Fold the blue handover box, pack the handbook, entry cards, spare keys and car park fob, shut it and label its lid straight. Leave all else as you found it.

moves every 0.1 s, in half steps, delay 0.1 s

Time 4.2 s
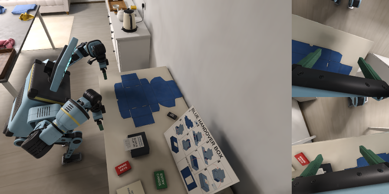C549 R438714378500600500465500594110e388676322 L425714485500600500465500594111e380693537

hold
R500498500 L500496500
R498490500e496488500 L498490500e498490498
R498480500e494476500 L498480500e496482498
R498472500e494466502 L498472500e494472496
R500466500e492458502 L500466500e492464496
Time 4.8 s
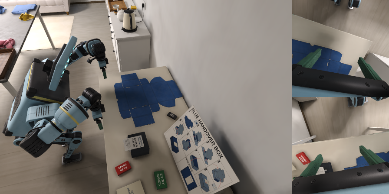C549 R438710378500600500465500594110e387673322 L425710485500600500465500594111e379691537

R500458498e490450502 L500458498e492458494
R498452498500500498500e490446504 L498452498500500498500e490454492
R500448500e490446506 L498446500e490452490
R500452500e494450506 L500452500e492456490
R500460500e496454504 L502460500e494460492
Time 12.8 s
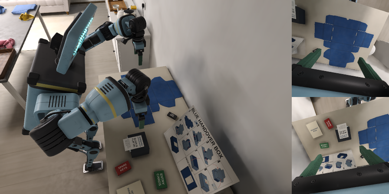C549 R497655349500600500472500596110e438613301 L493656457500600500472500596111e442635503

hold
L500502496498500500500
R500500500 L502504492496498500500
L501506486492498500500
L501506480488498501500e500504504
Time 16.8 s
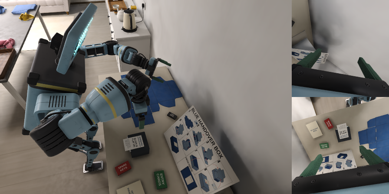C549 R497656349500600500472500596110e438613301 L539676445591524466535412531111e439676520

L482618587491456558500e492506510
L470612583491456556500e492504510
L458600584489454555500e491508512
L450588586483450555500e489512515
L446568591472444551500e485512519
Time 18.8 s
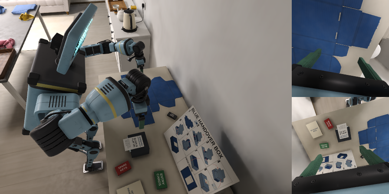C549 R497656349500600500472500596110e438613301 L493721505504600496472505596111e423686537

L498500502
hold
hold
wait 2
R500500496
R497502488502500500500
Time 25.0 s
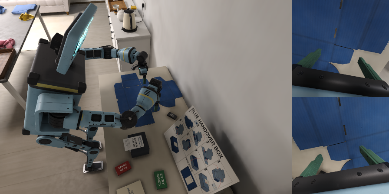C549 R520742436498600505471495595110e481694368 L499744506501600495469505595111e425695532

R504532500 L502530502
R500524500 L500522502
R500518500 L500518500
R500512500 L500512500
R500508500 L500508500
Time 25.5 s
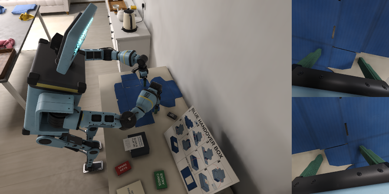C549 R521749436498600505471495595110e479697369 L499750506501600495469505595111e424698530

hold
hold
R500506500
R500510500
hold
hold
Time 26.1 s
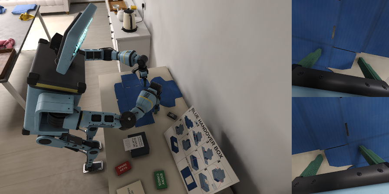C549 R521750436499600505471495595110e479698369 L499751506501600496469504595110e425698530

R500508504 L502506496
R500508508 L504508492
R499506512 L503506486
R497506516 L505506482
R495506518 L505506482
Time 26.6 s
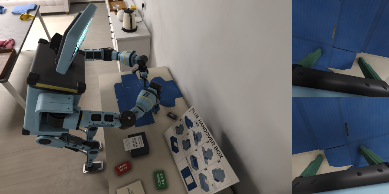C549 R521750436499600503471497596110e479697371 L499751505501600497469503595111e425698529

R495506518 L505506482
R497506516 L505506484
R497504514 L503506488
R497502512 L504502490
R496498510 L502498492
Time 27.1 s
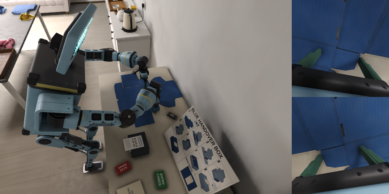C549 R520750438499600503471497596110e479697373 L500751503501600497469503595111e426699528

R496494510 L502494490
R496486510 L502488490
R496480510504498500500e506488498 L504482490
R496478510 L503478488e504486502
R495478512 L503476486
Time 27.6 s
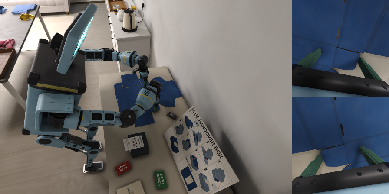C549 R520748439499600503471496596110e479696372 L500750503501600496469504595111e426698528

R495476516 L503476486
R495476518 L503476482
R493474520 L505474480
R493478516 L505478484
R496484508506500502460 L502484492494502498460
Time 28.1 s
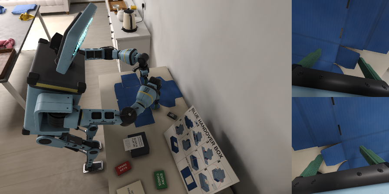C549 R520742440499600503470497595110e480693373 L500743501501600497469504595111e428695528

R502494492508500504500 L496492508492500498500
R507500478510500504500 L493500520490500496500
R510502465510500504500 L492502534492500496500
R510504465510500504500 L490504535492500496500
R509512470512500503500 L491510532488500497500
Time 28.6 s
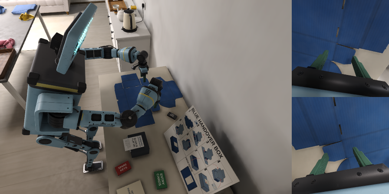C549 R521739437497600509470490595070e481694367 L499741505503600491469510595071e425695532

R509520472514500503500 L491520528484500497500
R507526480514500505500 L495526518484500497500
R502528490514500505500 L496530508486500497500
R500526498510500504500 L500526502490500496500
R500518500506500502500 L500518500
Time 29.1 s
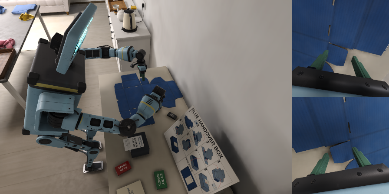C549 R523745431493597522471477593070e480699358 L497746511506597478470523593071e418698536

R500508502 L500508500498500498500
hold
hold
hold
L502500498
R498500504 L504500494
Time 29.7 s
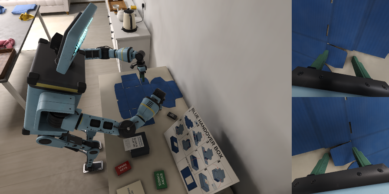C549 R523747431492597524471474592070e479701358 L497748511508597475470526592071e417700536

R498500508 L503500488
R498500510 L503500482
R498498510 L505498480
R498492508 L505492482
R498482508 L503482488
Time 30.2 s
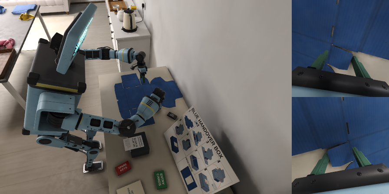C549 R522747433492597524471474592070e479701359 L499748507508597476470526592071e419700534

R496472510 L504474490
R495468516 L505468484
R493468520 L505466478e514482499
R491468526 L507468474
R489470531 L509470470
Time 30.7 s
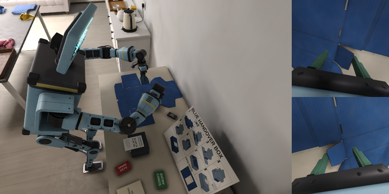C549 R521739436492597524471475592070e480698361 L500740503508597476470525592071e421697534

R490478537500500500500e505482526 L510478465500500502500
R490488539496500498500 L512486463504500502500
R490498539492500498500 L512498461508500502500
R490506537490500496486 L510506463510500502486
R488512537492500496500 L510514463508500502500
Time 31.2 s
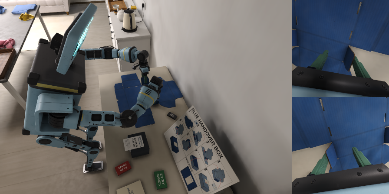C549 R518735446493598520471479593069e481694370 L503737493506598480470521593070e427695529

R490516535496500498482 L510516463504500502481
R491522530502500500500 L509522468
R493526526506500502494 L509526474496500498494
R493530520506500502500 L507530480492500498500
R495528516506500502500 L505530486492500498500
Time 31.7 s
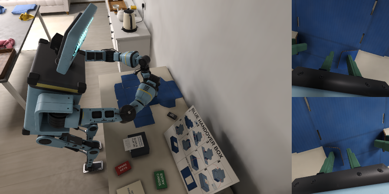C549 R516740453494598519471480594038e478694378 L505741486506598482470519594039e431697523

R496526510506500502500 L504526490494500498500
R498522506 L502520492496500498500
R500510502 L500508498
R502494498 L498496504500500500500
R504480490498500498500 L496480510504500502500
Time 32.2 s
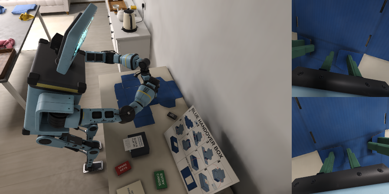C549 R515746456493597522471477593038e477697379 L506747483507597477470524593039e430700522

R505470482494500498500 L495470518506500502500
R509468472490500498500 L491468528508500502500
R510470463490500496512 L490470537512500503512
R512470457488500497500 L488472543512500503500
R514468457488500497515 L488468543512500503519
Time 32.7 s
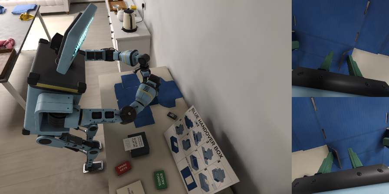C549 R517738449496599515470484594050e479694376 L504739490505599485470516594049e430696525

R511458467490500498500e513468485 L490456535510500504500e501468516
R507446480492500498500 L493446520508500504500e506464510
R503450488494500498500 L496452510506500502500
R500466496496500498500 L498466504504500502500
R500482500 L500482502
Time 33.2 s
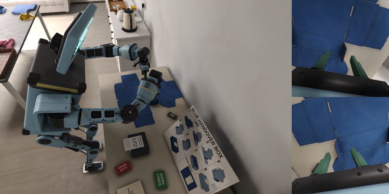C549 R519726442498600508470492595060e482687373 L502727497502600493469507595060e430689528

hold
hold
hold
R488502497500492500500 L495502488500506500500
R470502493500482498540 L489504472500514502510
R443504489498468494500 L480506449500526506500
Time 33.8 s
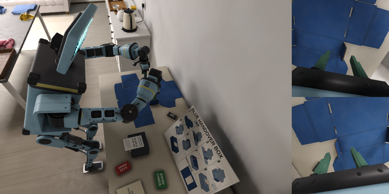C549 R518725442498600507468493594060e482686372 L502726496502600493471507595060e431688528

R421504484498456490500 L473510431500536508500
R409504482500446490500e504512446 L472520421502542508500e521494475
R403504480500442490500e506498448 L479530425504542510500e525488469
R403506482498442490500e502500458 L489540434505542512500
R405510484498442492500e499506472 L497552444507540512500
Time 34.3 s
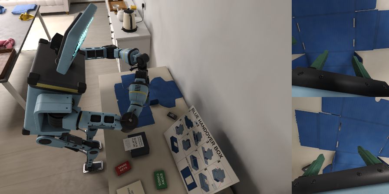C549 R497726438505600507432498573100e483690360 L496730478493600496503504600070e436688522

R416518494496440494500 L502558456508536510500
R426524503494438496500 L506556462508532510500
R435532513492436500500 L507550472506524508500
R443538519492436500500 L505542480504516504500
R449540520492438500500 L502534492502508502500
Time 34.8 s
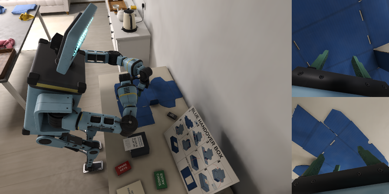C549 R477730436507600506405505530100e482692358 L496744467483598506533500595070e443691507

R453540520492440500500 L500526498500504500500
R463538518492452500500 L500522500
R473536513494464500500 L500520500
R484534507498478500500 L500522500
R494534504500490500500 L500524500
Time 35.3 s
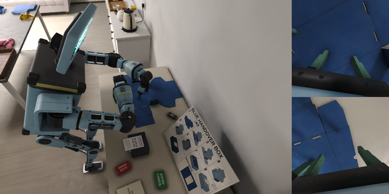C549 R464742441505600502404505474100e481695366 L497750465483598507538500592070e443694505

R502532502
R504528500
R504522500
R504516500
hold
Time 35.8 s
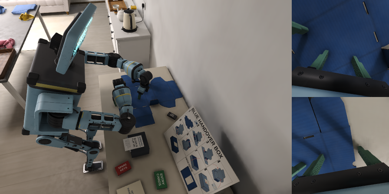C549 R463749442505600502405505470100e479699366 L497750465483598508538500592070e443694504

hold
R508508502
R512508503
R518506505
R522506507 L498524500
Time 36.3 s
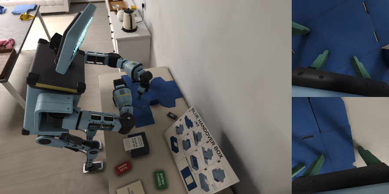C549 R463750442503600501405503470100e479699366 L497750465483598508538500592070e443694504

R524506507
R524506507 L496526498
R522506505 L494526498
R518506503
R516502503
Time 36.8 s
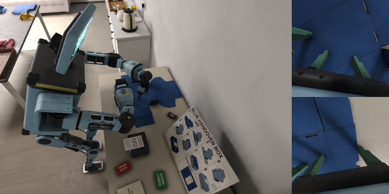C549 R466750443502600501405503470101e479699367 L497750465484598507538500592070e443694505

R516498503
R516492503e506486500
R516486503
R518482503
R518480503
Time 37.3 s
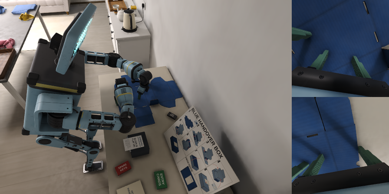C549 R466748443503600501405503470101e480697367 L497750465484598507538500592070e443694505

R520476505
R522472505
R524472507
R526474507
R524476507
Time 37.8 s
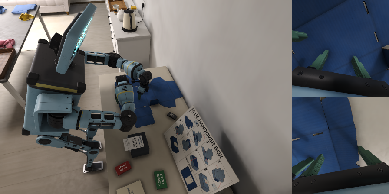C549 R467742443503600501405503469102e481694367 L497750465484598507538500593070e443694505

R516482505502502494474
R500492500504502490500
R476500493504500490500
R469504485506500490500
R471508479508500490500 L494524498
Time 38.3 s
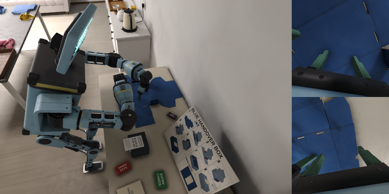C549 R466739442509600503405510470100e481693367 L497750465484598507538500593070e443694505

R479518469512500489500
R488524461516500491500 L496522500
R502526456518500491500 L498522500
R510526459516498493500
R511520471512498495500 L498520500
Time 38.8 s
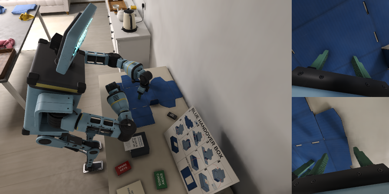C549 R462744434518597515406521472076e481697354 L497750465483598507538500593070e443694505

R509514482506500496500
R506508492502500498500
L500520500
hold
hold
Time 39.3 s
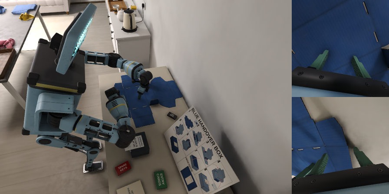C549 R464747429521596521407526473076e479699346 L497750465483598507538500593070e443694505

hold
hold
R504502500
R506504500
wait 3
R506502502
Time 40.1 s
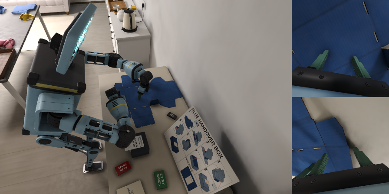C549 R464747429521596521407526473076e479699346 L497750465483598507538500592070e443694504

R510500502
R516500503
R518498505
R516490505
R514480505e508480502
